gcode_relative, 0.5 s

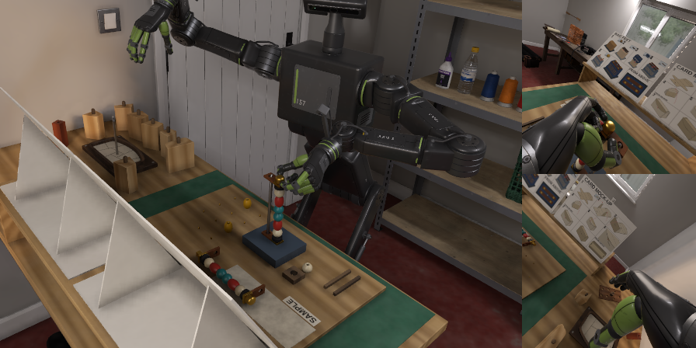R 417 -365 402, 0 0 -100, 100 0 0, 96, tips 15 -12 123, 21 106 124, 4 106 125, -13 107 122, -28 104 102. L 507 155 220, 63 -65 -43, -72 -69 -1, 21, tips 17 -22 106, 17 -72 108, 7 -43 74, -10 -40 66, -22 -39 59. Base. Camera 1345 712 817, -70 -51 -50, -61 79 5

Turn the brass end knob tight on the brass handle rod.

T2 G91 G1 X1.2 Y1.1 Z-0.8 A0.0 B0.0 C0.0 S13.7
T2 M100 (thumb) -0.6 -4.7 -0.8
T2 M100 (index) -0.3 5.3 -0.1
T2 M100 (middle) -0.1 0.0 1.0
